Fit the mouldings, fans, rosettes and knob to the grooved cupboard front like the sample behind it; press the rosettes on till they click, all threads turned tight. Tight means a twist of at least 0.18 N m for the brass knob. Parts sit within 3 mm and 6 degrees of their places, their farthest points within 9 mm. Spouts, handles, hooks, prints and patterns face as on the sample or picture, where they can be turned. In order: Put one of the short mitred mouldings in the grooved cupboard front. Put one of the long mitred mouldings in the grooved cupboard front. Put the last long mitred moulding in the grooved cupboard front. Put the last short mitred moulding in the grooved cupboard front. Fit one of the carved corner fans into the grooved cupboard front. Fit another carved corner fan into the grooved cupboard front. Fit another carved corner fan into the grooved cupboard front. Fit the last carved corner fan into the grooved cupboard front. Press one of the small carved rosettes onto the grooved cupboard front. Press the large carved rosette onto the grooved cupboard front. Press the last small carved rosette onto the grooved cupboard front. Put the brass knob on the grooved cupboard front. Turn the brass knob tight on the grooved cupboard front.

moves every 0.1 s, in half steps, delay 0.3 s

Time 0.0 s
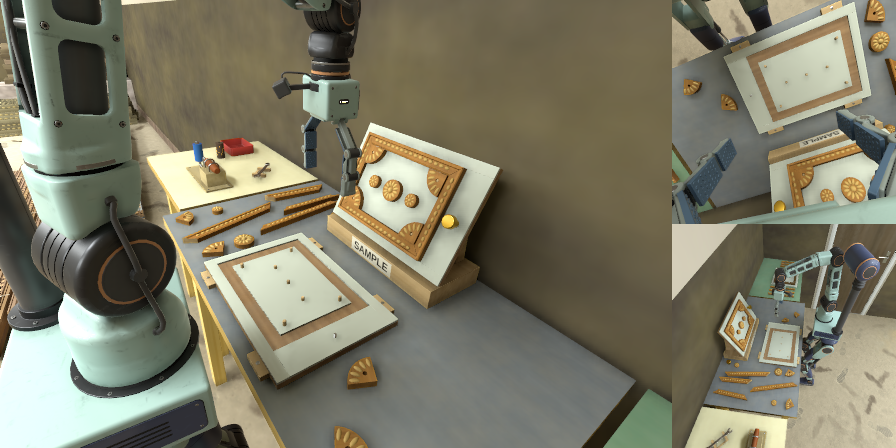C529 R499563408500600499452500588138e446467343

hold
B500501500
B500503500
B499506501
B499509501
B499513501
B499516502
B498519502
B498521502
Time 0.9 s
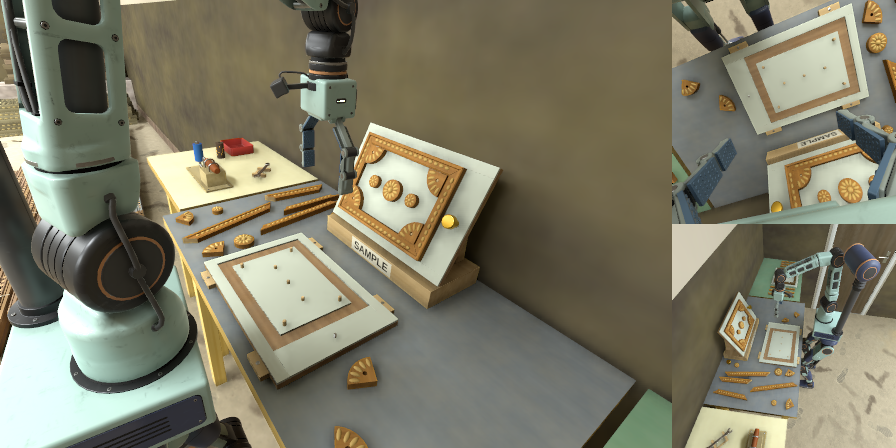C529 R497563410500600500452500588138e444467345

B498524503
B498526503
B498528503
B497530503
B497532504
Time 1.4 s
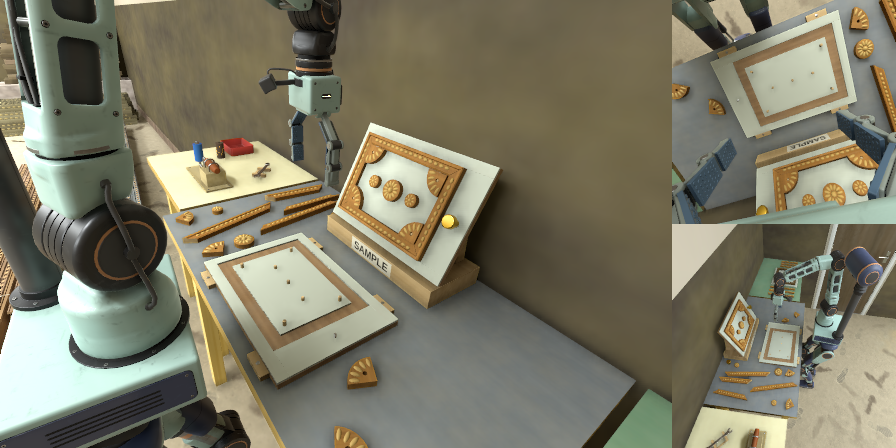C529 R491563419499600500451500587138e438467354

B497534504
B497536504
B497537504
B497537504
B496538504
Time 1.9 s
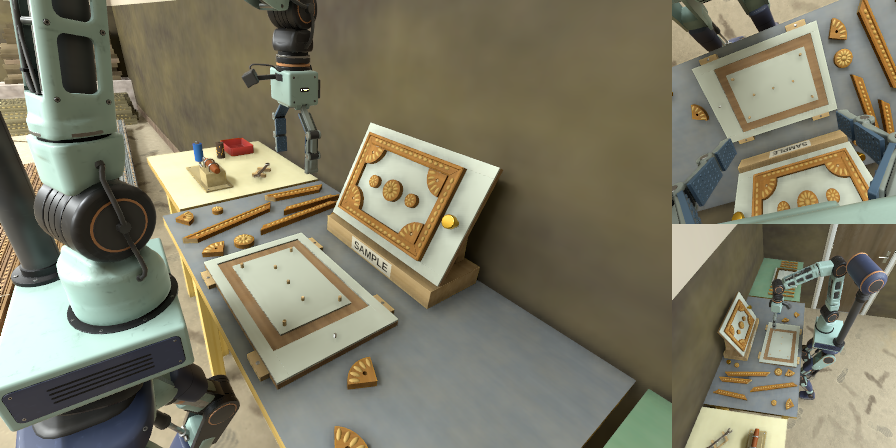C529 R480563434500600500450500587138e428467368

B496539505
B496540505
B497539504
B497539504
B497539504
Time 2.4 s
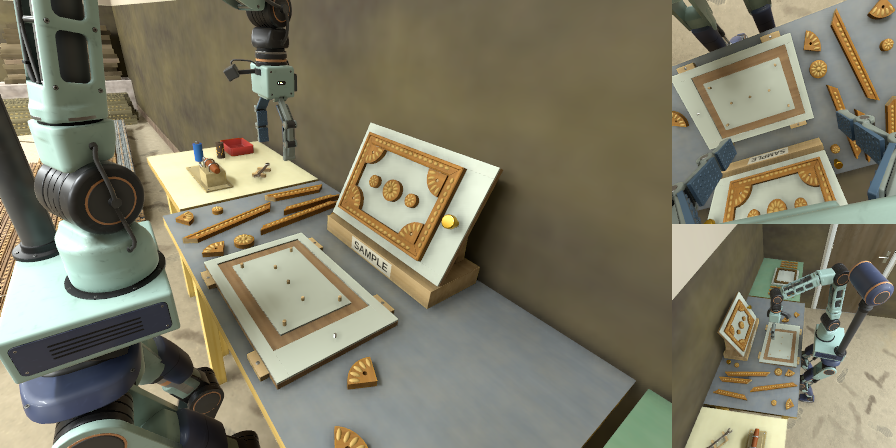C529 R466563452500600500449500586138e416467385

B496538504
B496536504
B497535504
B498533504
B497532504
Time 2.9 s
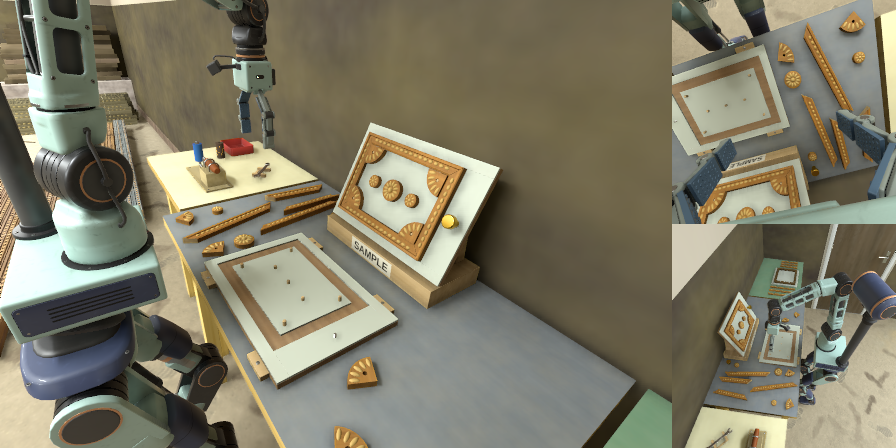C529 R454563469500600499447500585138e403467403

B497530503
B497528503
B498526503
B498523503
B498520502
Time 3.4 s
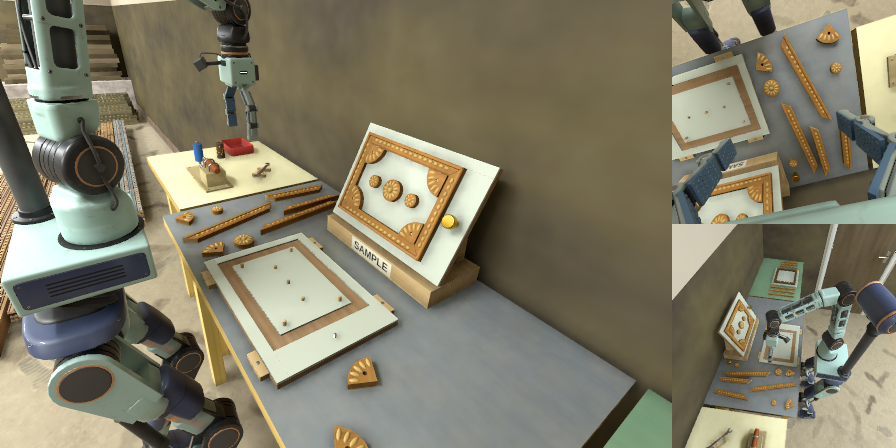C529 R440563486500600499446500584138e392467417

B499517502
B499514502
B499512501
B499509501
B500506501
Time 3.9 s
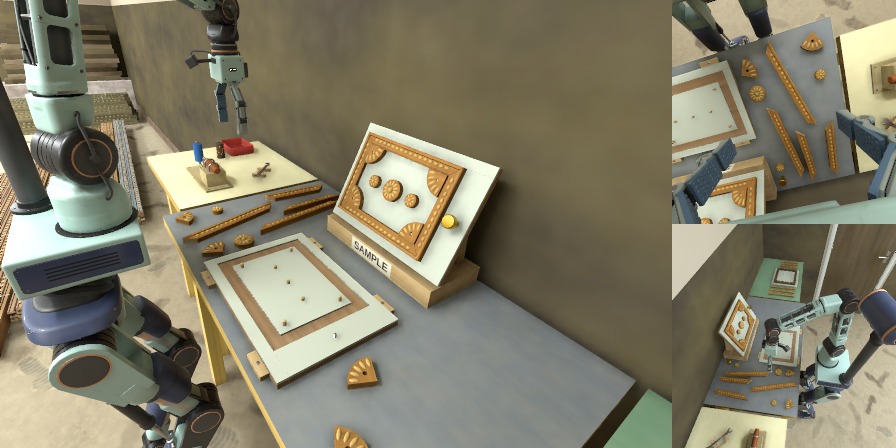C529 R432563496500600499445500584138e384467427

hold
hold
hold
hold
hold
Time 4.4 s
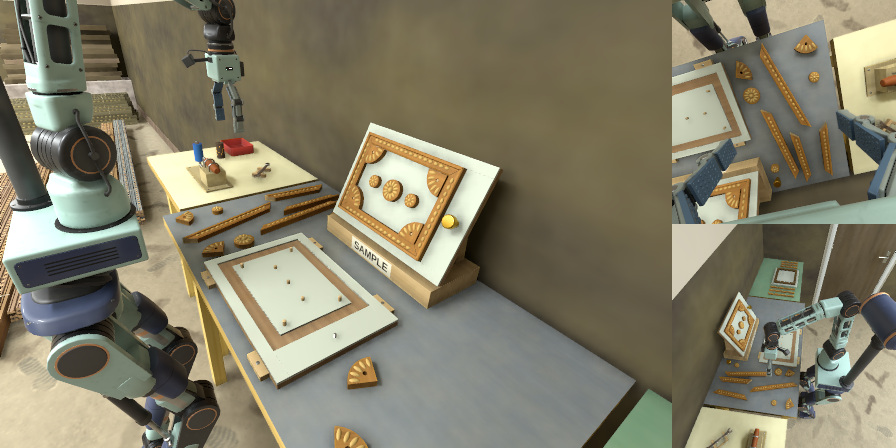C529 R429563500500600499445500583138e381467430

R510514513500500500460
R520528529500502500460
R530544546500502500460
R536554557500502500460
R545566568500502500460
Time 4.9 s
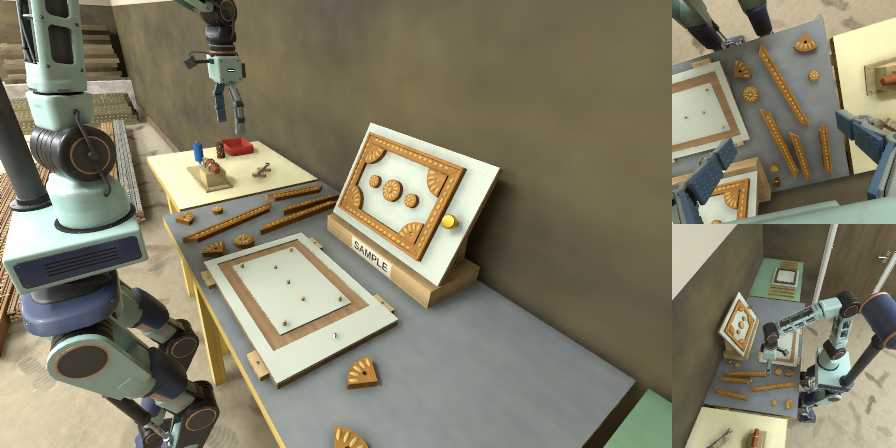C529 R430565501500600500445500583133e382467432

R551572577501502498460
R552576580501502498461
R552576582503502499500
R552576580503502499500
R554576581503502499500
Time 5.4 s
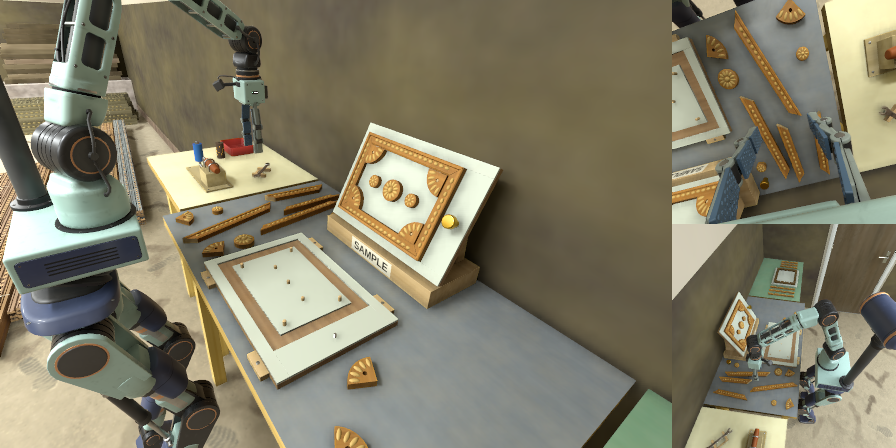C529 R442582519499600498447501585064e394474452

R552576580503502499500
R552576580
R552576580503502497500
R549574576
R541566566503502499500
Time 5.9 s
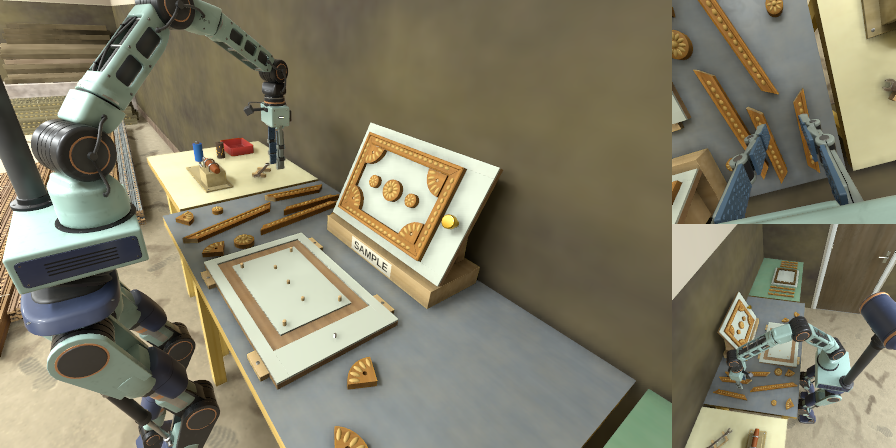C529 R455601538499600498448501586047e408493475

R532554551503502499500
R519536530
R509524515
R504512506501502498500
hold
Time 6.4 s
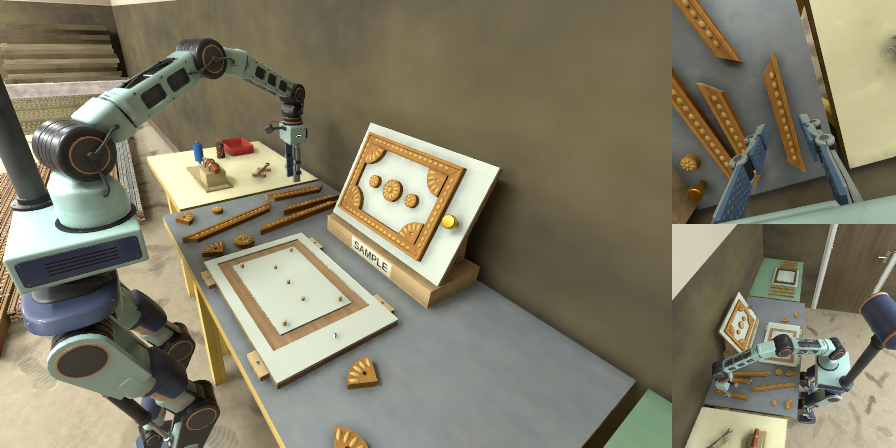C529 R467622557499600499450501586047e419520490

hold
hold
R504520495
R508540492
R505550493
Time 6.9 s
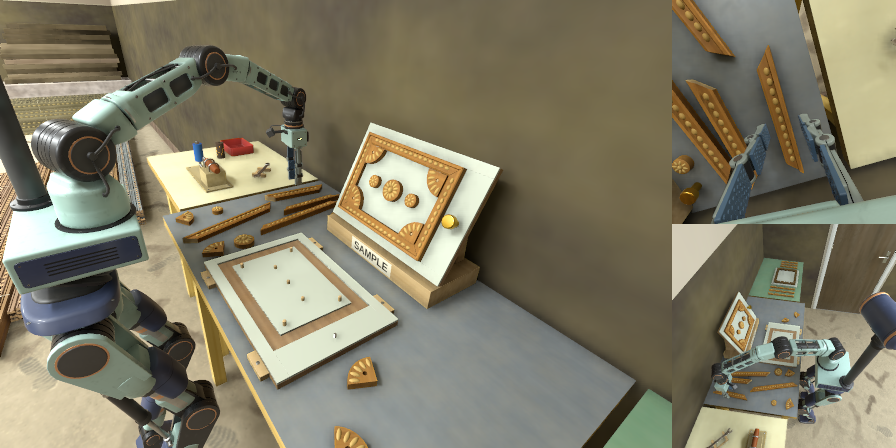C529 R468624558500600499451501587047e420524492

R503544497501500498500
R501532498
R500518500
R500508500
R500502500
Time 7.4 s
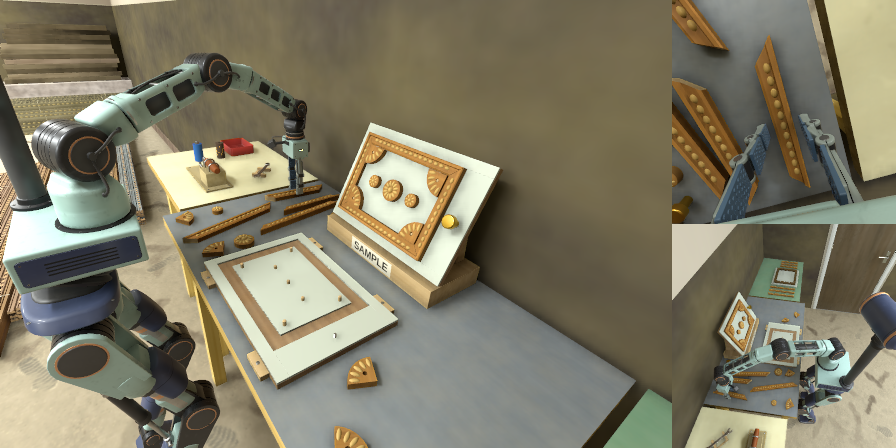C529 R469634557501600499450501587047e421528492

hold
hold
R500500500500500500471
hold
hold
hold
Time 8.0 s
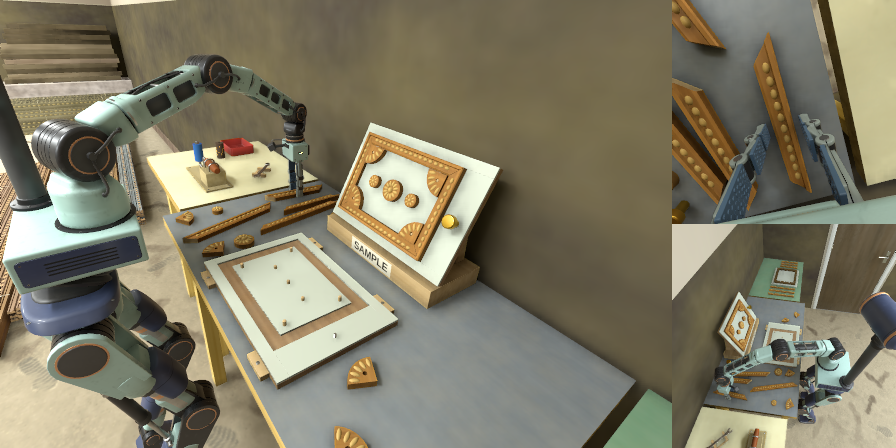C529 R469636557501600499451501587047e421529493

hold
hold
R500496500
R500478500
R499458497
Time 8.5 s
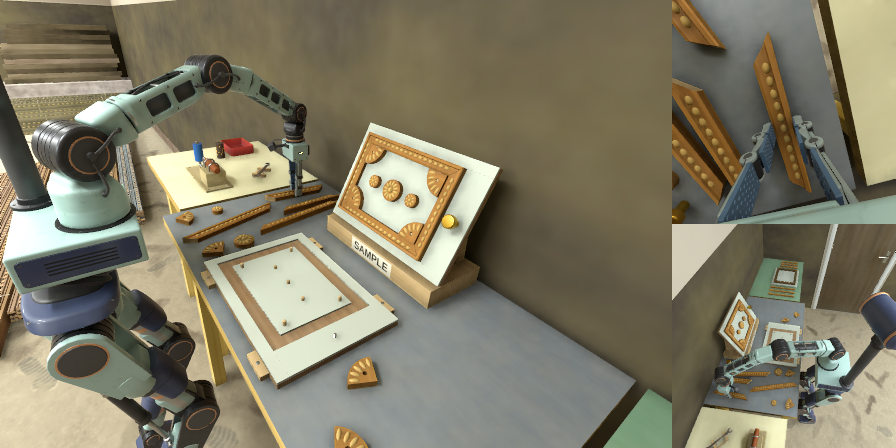C529 R469636557501600499450501587028e421529493

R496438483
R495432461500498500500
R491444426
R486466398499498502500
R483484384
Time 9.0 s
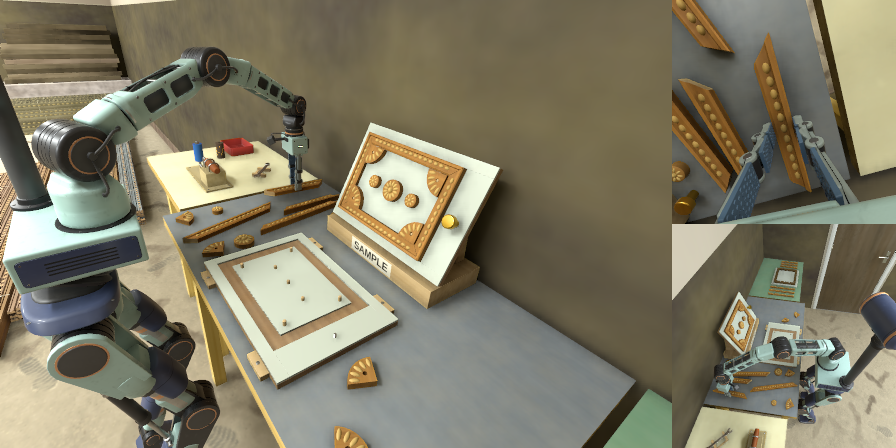C529 R468628556501600500450501587029e420522491

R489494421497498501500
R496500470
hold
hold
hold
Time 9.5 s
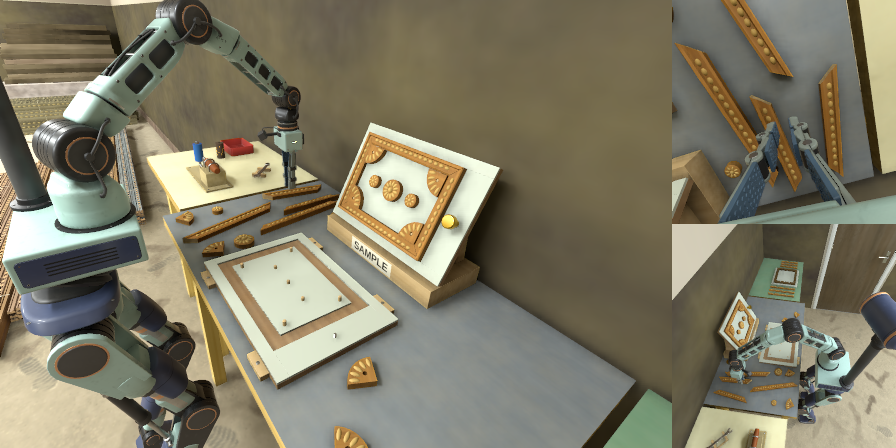C529 R466618532501600501449500586018e416500477

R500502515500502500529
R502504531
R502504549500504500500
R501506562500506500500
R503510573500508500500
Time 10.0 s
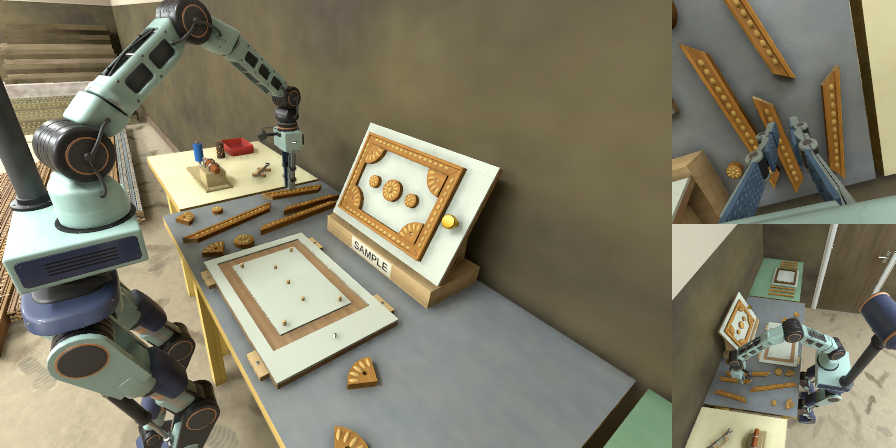C529 R466619533501600500449501586018e417501478

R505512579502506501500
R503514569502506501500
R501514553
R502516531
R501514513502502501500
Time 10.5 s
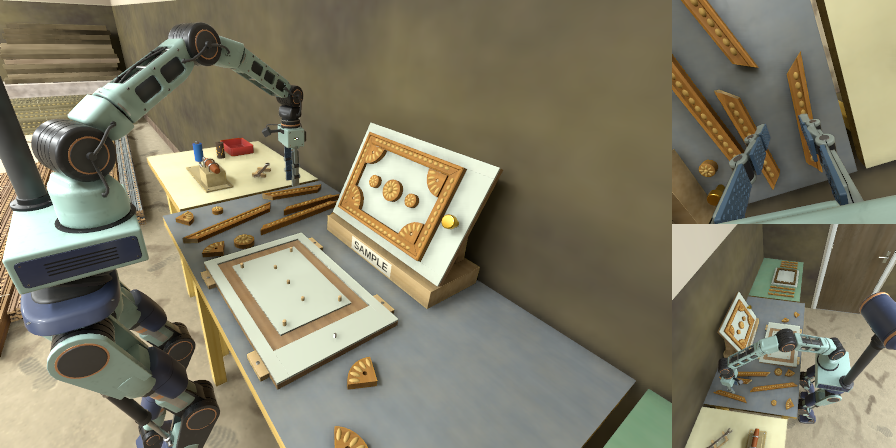C529 R466621548500600499453501588047e418514487

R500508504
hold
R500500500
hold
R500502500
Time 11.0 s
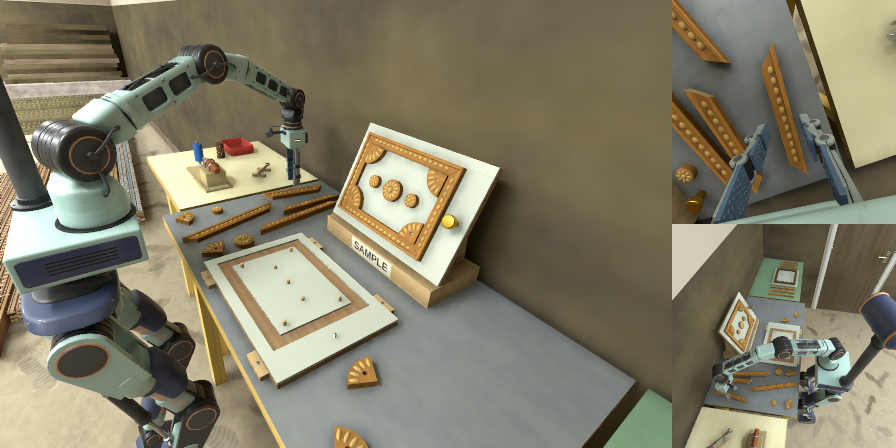C529 R466625558499600500456500590047e419523492

R502520501
R502538501499500497500
R502544501
R500542500
R502530501
